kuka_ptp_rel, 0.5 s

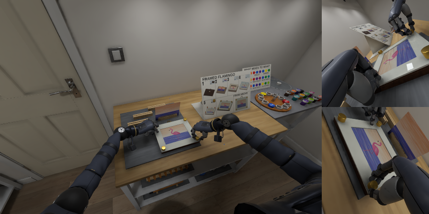R joints 0 59 -10 105 73 -55 -26, 457 -345 44, 0 1 -100, 77 63 1, 12, tips 13 33 124, 24 60 126, 6 61 125, -10 40 62, -21 39 56. L joints 37 2 -40 56 97 -48 -82, 573 -129 38, 13 -59 -80, -16 78 -61, 0, tips 21 -44 80, 17 -48 124, 6 -43 75, -10 -40 66, -22 -39 60. Torso joints 727. Base. Camera 127 -23 647, 72 -21 -66, -28 -96 0

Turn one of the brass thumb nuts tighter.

R: PTP_REL {A1 -5.38, A2 -10.48, A3 6.06, A4 10.24, A5 -34.81, A6 -8.90, A7 42.27}
R: GRIP(0.3)
R: SET_thumb({thumb_x 3.2, thumb_y 8.5, thumb_z -5.6})
R: SET_index({index_x -0.9, index_y -4.8, index_z -2.3})
R: SET_middle({middle_x -0.7, middle_y -3.6, middle_z -2.6})
R: SET_ring({ring_x 0.1, ring_y 0.0, ring_z -2.6})
R: SET_little({little_x -0.9, little_y 0.4, little_z -3.3})
L: PTP_REL {A1 0.00, A2 0.03, A3 -0.07, A4 0.16, A5 -0.09, A6 0.06, A7 0.18}
